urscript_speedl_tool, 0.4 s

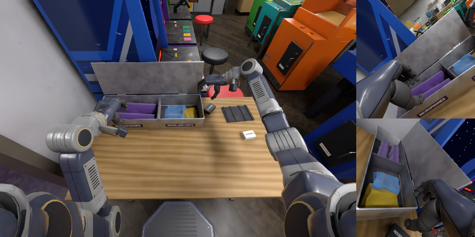R 148 489 543, -18 98 9, -86 -20 47, 60, tips 15 9 124, 21 84 125, 4 84 125, -12 85 121, -28 87 109. L -219 420 348, 4 91 42, -7 43 -90, 32, tips 15 -23 125, 21 -71 125, 4 -70 125, -12 -70 122, -27 -73 109. Base. Head 0 52. Camera 644, 0 79 61, 100 0 0

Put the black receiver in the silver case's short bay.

speedl(in_tool([-0.086, -0.083, 0.030, 0.08, -0.07, 0.38]), a=5) # right
rq_move(96) # right
set_thumb([0.000, 0.000, 0.000]) # right
set_index([0.000, 0.000, 0.000]) # right
set_middle([0.000, 0.000, 0.000]) # right
set_ring([0.000, 0.000, 0.000]) # right
set_little([0.000, 0.000, 0.000]) # right
speedl(in_tool([0.001, 0.000, 0.000, 0.00, 0.00, 0.00]), a=5) # left
rq_move(170) # left
set_thumb([0.000, 0.000, 0.000]) # left
set_index([0.000, 0.000, 0.000]) # left
set_middle([0.000, 0.000, 0.000]) # left
set_ring([0.000, 0.000, 0.000]) # left
set_little([0.000, 0.000, 0.000]) # left
set_base([0.000, 0.000, 0.000])
set_head([0.00, 0.00])
